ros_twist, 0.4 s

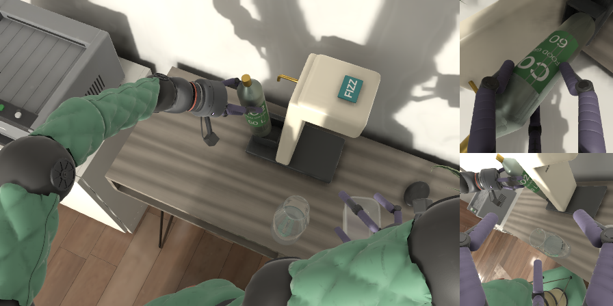R 184 -412 317, 91 10 -41, 6 -99 -10, 102. L 519 -340 227, -5 -83 -55, 4 55 -83, 68. Camera 45 -112 1069, 39 -15 -91, -36 -93 0

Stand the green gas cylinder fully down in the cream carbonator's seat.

right_twist: {linear: {x: 0.000, y: 0.000, z: 0.000}, angular: {x: 0.00, y: 0.00, z: 0.00}}
right_gripper: {position: 0.102}
left_twist: {linear: {x: 0.000, y: -0.003, z: 0.000}, angular: {x: 0.00, y: 0.00, z: 0.00}}
left_gripper: {position: 0.059}
